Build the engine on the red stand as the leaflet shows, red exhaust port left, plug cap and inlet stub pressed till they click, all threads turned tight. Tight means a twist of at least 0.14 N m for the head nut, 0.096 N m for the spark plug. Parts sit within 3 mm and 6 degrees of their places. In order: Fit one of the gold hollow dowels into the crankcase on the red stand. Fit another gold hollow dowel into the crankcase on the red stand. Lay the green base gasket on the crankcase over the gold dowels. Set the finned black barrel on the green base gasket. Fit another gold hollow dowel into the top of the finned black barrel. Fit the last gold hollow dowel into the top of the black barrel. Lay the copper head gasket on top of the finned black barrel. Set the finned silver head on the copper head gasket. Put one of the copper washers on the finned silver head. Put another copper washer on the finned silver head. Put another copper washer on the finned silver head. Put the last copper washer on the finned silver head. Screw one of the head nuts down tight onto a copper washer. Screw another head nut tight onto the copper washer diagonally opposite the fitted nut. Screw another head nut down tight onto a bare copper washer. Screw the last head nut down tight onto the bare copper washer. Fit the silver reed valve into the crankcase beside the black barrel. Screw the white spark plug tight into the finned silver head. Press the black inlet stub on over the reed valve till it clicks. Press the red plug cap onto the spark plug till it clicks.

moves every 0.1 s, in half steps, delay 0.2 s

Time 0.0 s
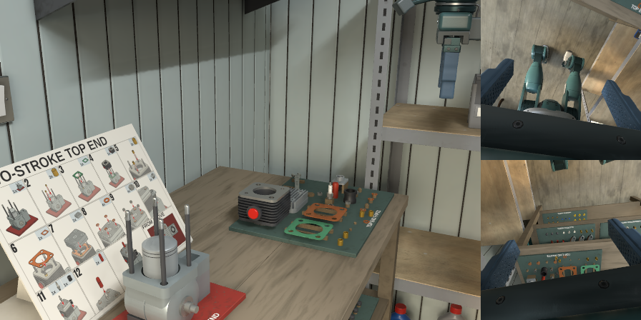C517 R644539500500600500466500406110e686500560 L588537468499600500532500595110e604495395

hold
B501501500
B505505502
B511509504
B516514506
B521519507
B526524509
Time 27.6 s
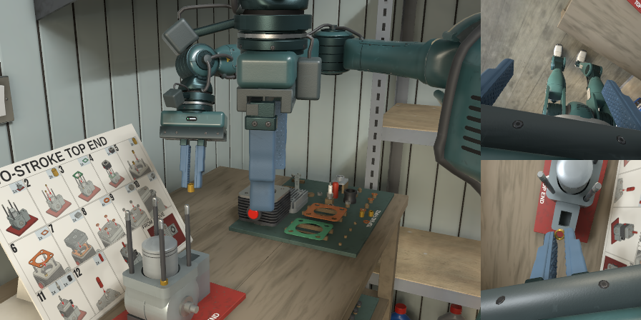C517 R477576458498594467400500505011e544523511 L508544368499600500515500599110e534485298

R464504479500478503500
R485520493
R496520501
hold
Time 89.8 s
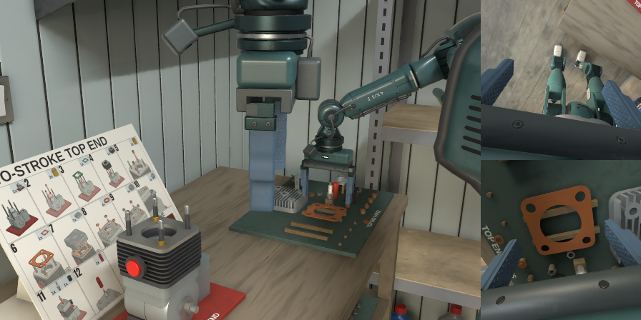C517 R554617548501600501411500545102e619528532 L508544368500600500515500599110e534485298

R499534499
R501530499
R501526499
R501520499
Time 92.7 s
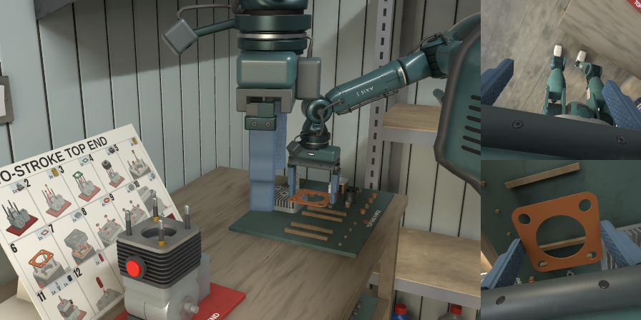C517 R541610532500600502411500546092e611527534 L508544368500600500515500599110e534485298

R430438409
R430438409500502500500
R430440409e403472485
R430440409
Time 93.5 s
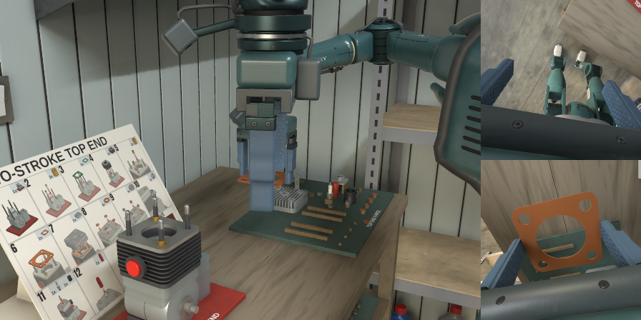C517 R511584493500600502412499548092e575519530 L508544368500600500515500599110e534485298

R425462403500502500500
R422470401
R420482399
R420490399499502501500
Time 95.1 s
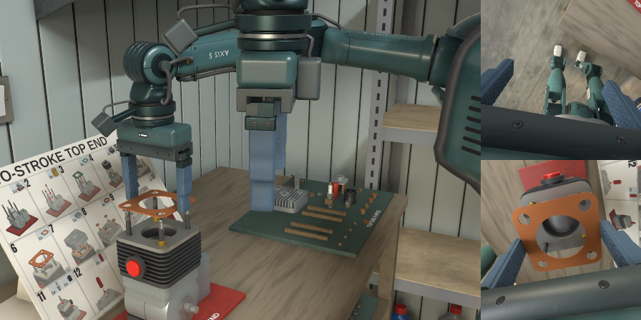C517 R467575438500600501413499550092e527516482 L508544368500600500515500599110e534486298

R500510500
R500514500
R500516500
R500524500
R500530500
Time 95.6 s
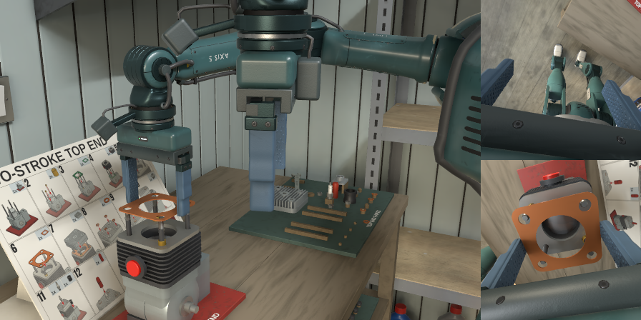C517 R467577438500600501414499551092e527517482 L508544368500600500515500599110e534486298

R499530501
R500526500
R500516500
hold
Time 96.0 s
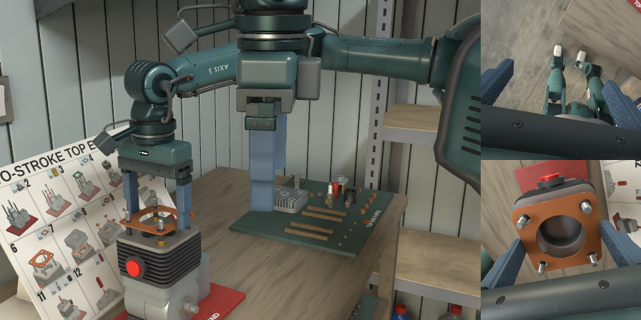C517 R467582438500600501414499551092e527520482 L508544368500600500515500599110e534486298

R500500500
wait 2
R500502500
hold
R500504500
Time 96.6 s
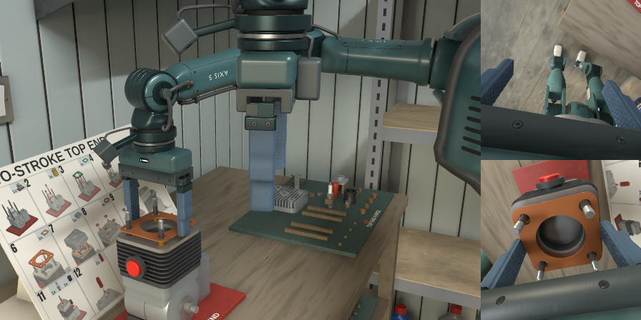C517 R467585438500600501414499551092e527521482 L508544368500600500515500599110e534486298

hold
R500504500
hold
hold
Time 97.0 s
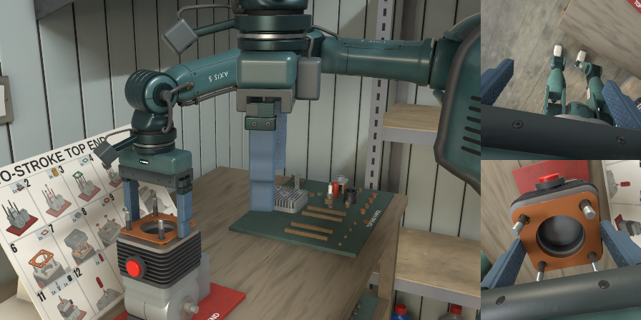C517 R467586438500600501414499551092e527521482 L508544368500600500515500599110e534486298

R501502501
hold
R500504500
hold
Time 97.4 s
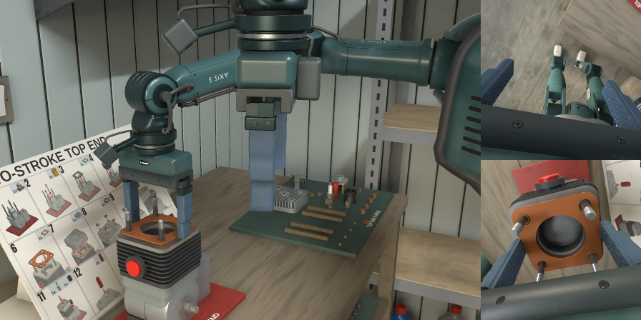C517 R467586438500600501414499551092e527521482 L508544368500600500515500599110e534486298

R500502500
hold
R500500500
hold
hold
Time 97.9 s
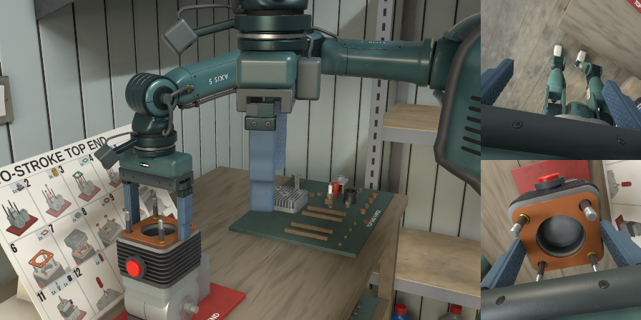C517 R467587438500600501414499551092e527522482 L508544368500600500515500599110e534486298

R500500500500500500509
hold
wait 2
R500492500
R500478500
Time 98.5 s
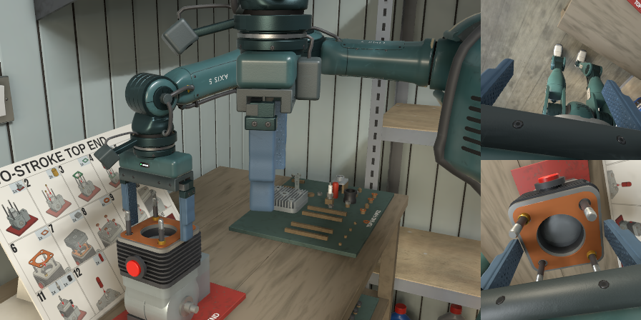C517 R467587438500600501414499551101e527522482 L508544368500600500515500599110e534486298

R500464500
R500452500
R500448500
R500454500
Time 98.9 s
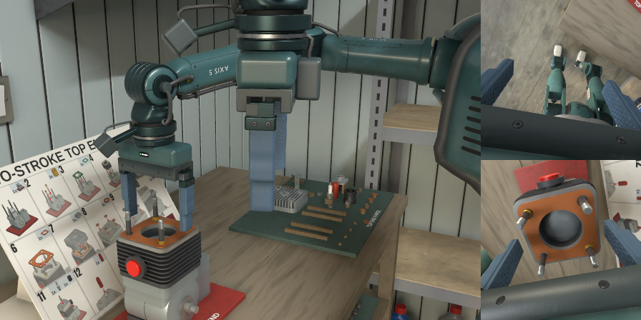C517 R467582438500600501414499551101e527520482 L508544368500600500515500599110e534486298

R500468500
R500486500
hold
hold
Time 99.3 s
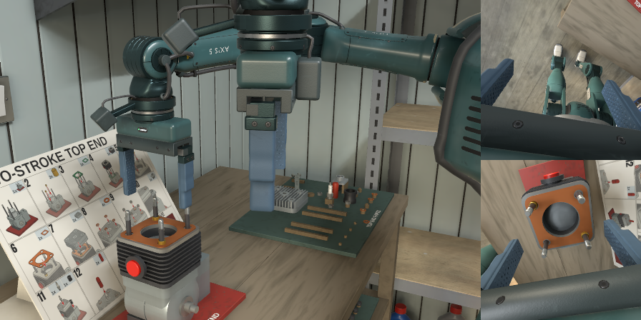C517 R467573438500600501414499551101e528515482 L508544368500600500515500599110e534486298

R503482509
R509468519e510474516
R520480542500498500500
R531506567
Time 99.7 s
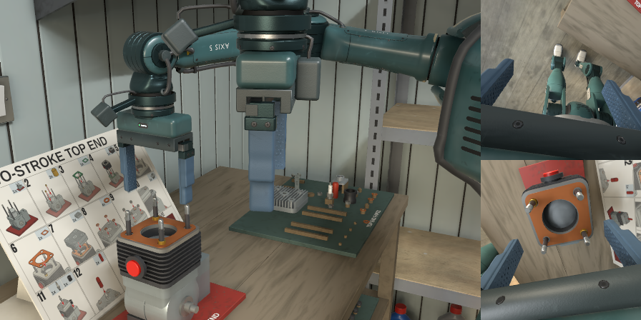C517 R468571439500600501414499551101e528515482 L508544368500600500515500599110e534486298

R542524590
R548532603500500500503
R553534607500498500500
R553534607
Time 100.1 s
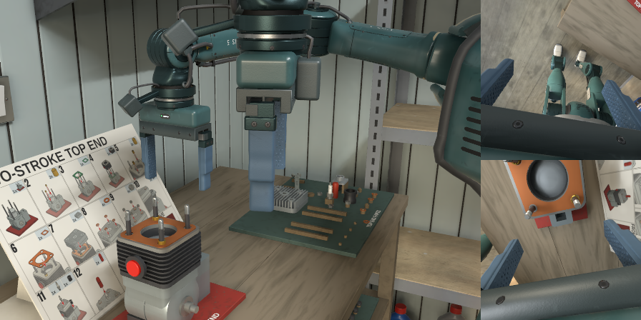C517 R475572454499600501413499550101e534512495 L508544368500600500515500599110e534486298

R553536607
R551536609
R551536609501498499500
R551536609501498499503e575512553
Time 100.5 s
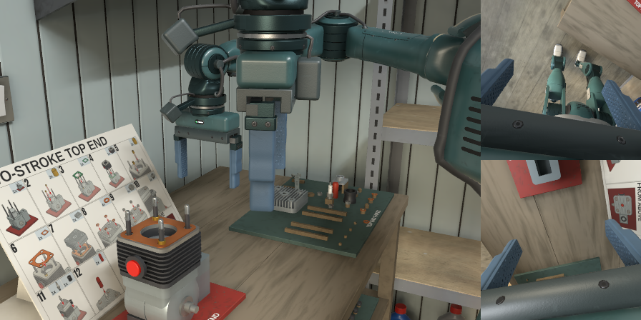C517 R486580477499600501413499549104e548516514 L508544368500600500515500599110e534486298

R553536607e578512547
R551534609e577512540
R551536609500498500500
R550534610500498500500
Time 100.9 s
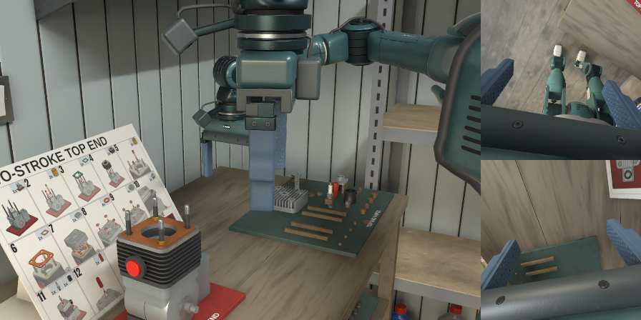C517 R498588500500600501412499548107e564519526 L508544368500600500515500599110e534485298

R551536609
R551536609
R551536609501498499500
R550534610
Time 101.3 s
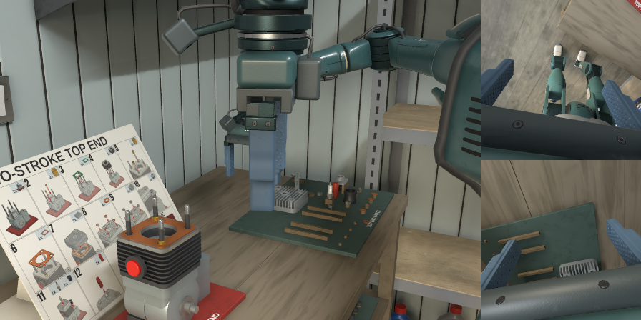C517 R507594521500600501412500547107e580523532 L508544368500600500515500599110e534486298

R550536610
R551536609500500500503e527504505
R550534604
R546534597501498501500
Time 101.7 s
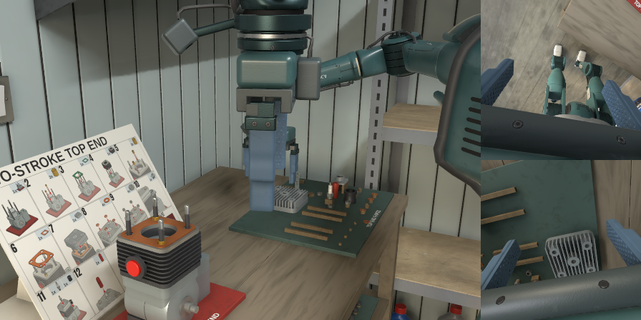C517 R520603547501600501411500546107e590526534 L508544368500600500515500599110e534486298

R536542576
R526546553
R512544527501500499500
R503534509
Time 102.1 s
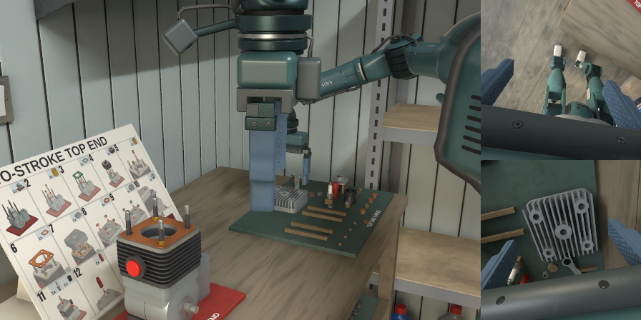C517 R529611565500600501411500546110e592528534 L508544368500600500515500599110e534485298

R499520501
hold
hold
hold
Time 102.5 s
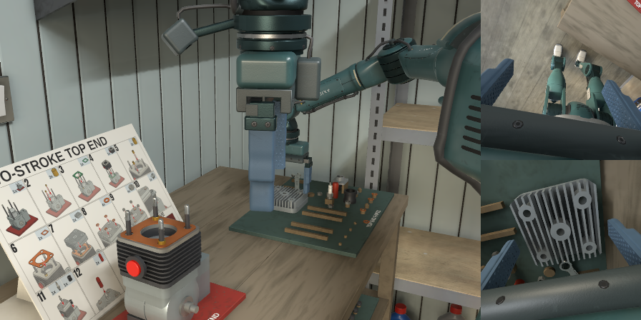C517 R530617568501600501411500546110e589530534 L508544368500600500515500599110e534485298

hold
R500510500
R501522499
R501532499
R501534499
R500530500
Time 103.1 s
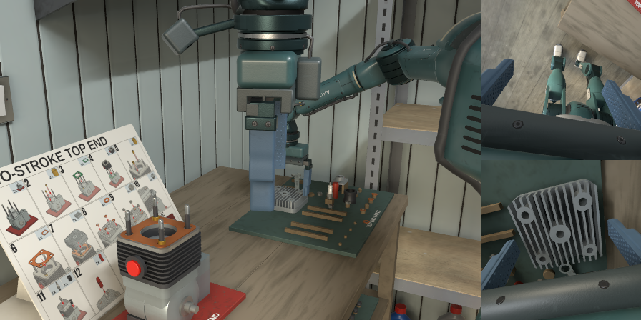C517 R530619568501600501411500546110e588531534 L508544368500600500515500599110e534485298

R500522500
R500512500
hold
hold
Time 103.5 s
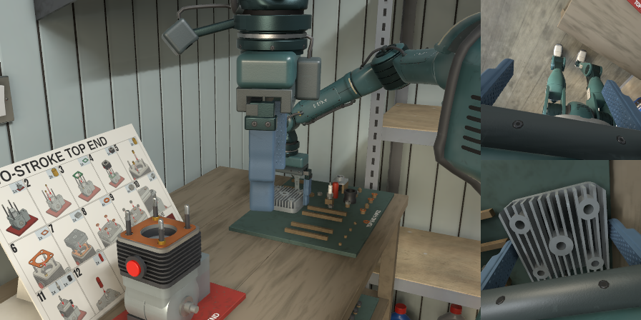C517 R530626567501600501411500546110e585533533 L508544368500600500515500599110e534485298

R500500500500500500460
R500500500500500500460
R500500500500500500460
R500500500500500500490
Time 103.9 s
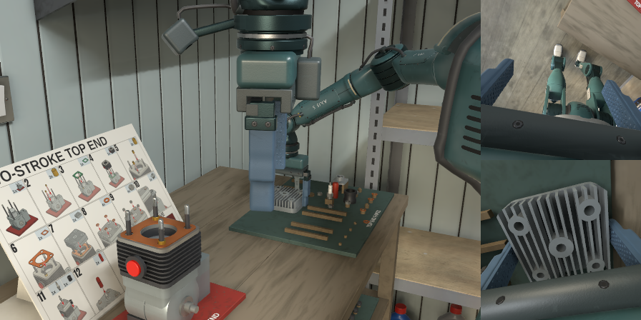C517 R530626568501600501411500546104e585534533 L508544368500600500515500599110e534485298

R500500500500500500490
R500500500500500500490
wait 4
R500482500
R497466497
R486456480
R477454458
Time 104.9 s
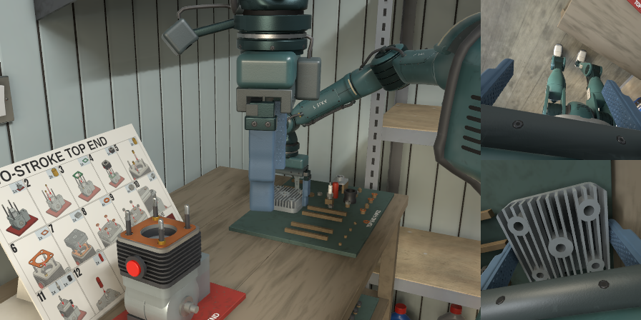C517 R530625567501600501411500545104e586533533 L508544369500600500515500599110e534485298

R466452436
R459452423e500478503
R454452414
R453450413500502500500
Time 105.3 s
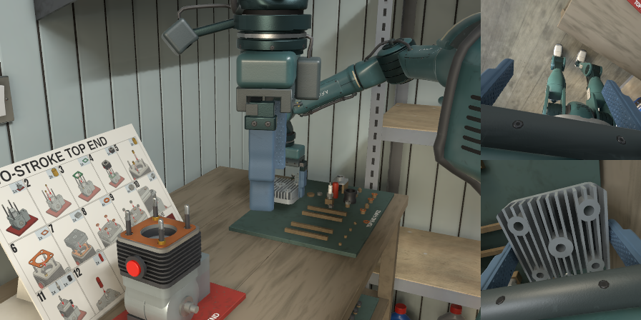C517 R527618562501600502411500546104e588530534 L508544369500600500515500599110e534485298

R453450410
R453452410
R453450410499500501500
R454452411
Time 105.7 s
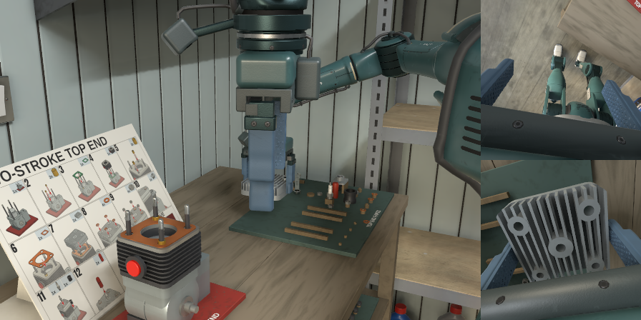C517 R516607541501600502412500547104e586526533 L508544369500600500515500599110e534486298

R451450411500502500500
R454452411e444478482
R453450410
R454450411
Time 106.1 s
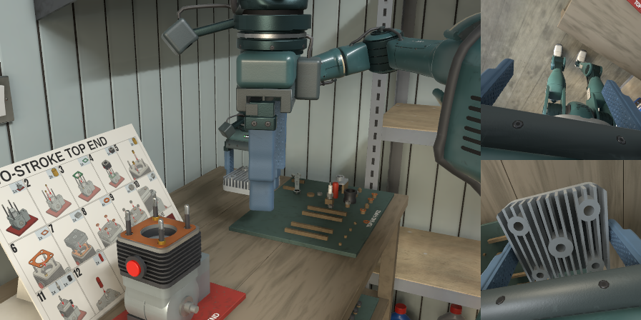C517 R507598525500600502412500547104e577524531 L508544369500600500515500599110e534486298

R453450413
R453452413500502500500
R453452410
R454452411e439474456
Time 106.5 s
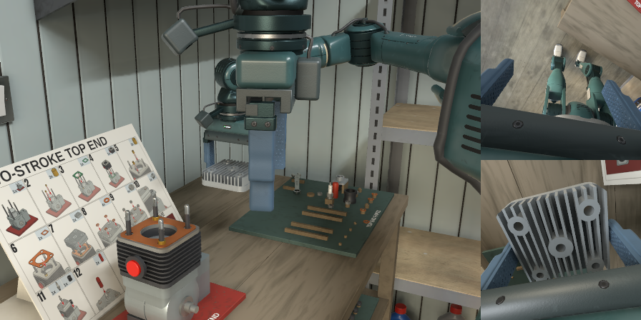C517 R497588506501600502412499548104e565520526 L508544369500600500515500599110e534485298

R453450413e439472450
R453450413e440478446
R454456408499502501500e441480441
R457464406e444478435
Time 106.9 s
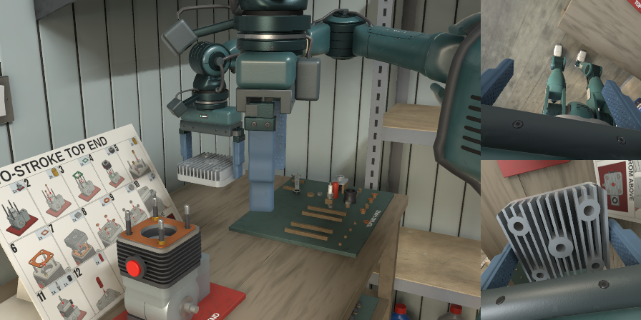C517 R485578485501600502413499549104e552515517 L508544369500600500515500599110e534485298

R461470401
R464478399501500501500
R467488396
R471494397500502500500
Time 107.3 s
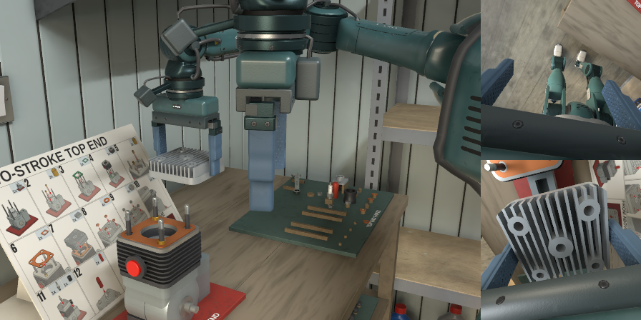C517 R476570467500600502413499550104e539511503 L508544369500600500515500599110e534486298

R475502410
R479508429
R488518459
R498524483
